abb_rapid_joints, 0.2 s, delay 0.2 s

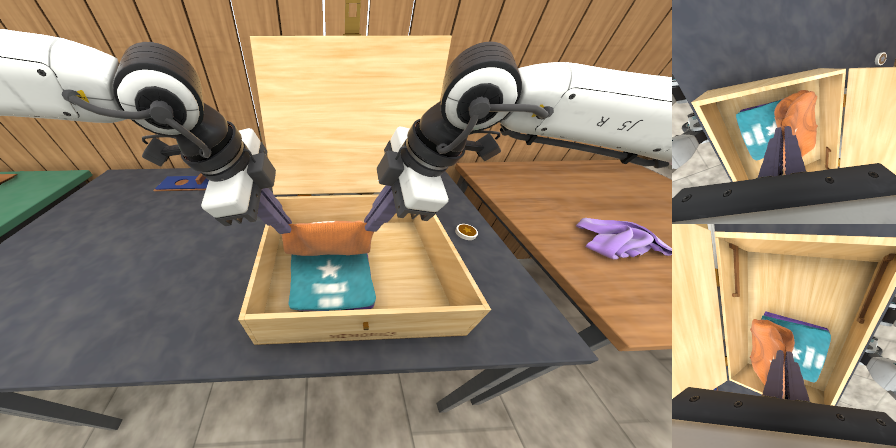R joints 106 38 -89 110 -86 76 -20, 475 -71 1001, 28 26 -92, -95 -3 -30, 4. L joints 129 39 -117 114 -75 59 -20, 469 100 1002, 31 -23 -92, 95 4 31, 5. Torso joints 313. Base. Head 0 42. Camera 154 0 1288, 74 0 -67, 0 -100 0
T_ROB_R: MoveAbsJ [105.9,38.1,-89.4,110.3,-86.3,76.0,-20.2], vmax, fine, tool0;
T_ROB_R: g_MoveTo 4.4;
T_ROB_L: MoveAbsJ [129.5,38.7,-116.8,114.3,-74.8,59.2,-19.9], vmax, fine, tool0;
T_ROB_L: g_MoveTo 5.0;
Set_torso [312.7];
Set_base [0.0,0.0,0.0];
Set_head [0.0,42.1];

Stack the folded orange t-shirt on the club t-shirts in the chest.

T_ROB_R: MoveAbsJ [103.8,40.2,-90.8,118.1,-89.1,74.6,-15.0], vmax, fine, tool0;
T_ROB_R: g_MoveTo 2.3;
T_ROB_L: MoveAbsJ [128.8,40.2,-118.4,121.9,-79.1,56.9,-13.3], vmax, fine, tool0;
T_ROB_L: g_MoveTo 0.0;
Set_head [0.1,42.1];
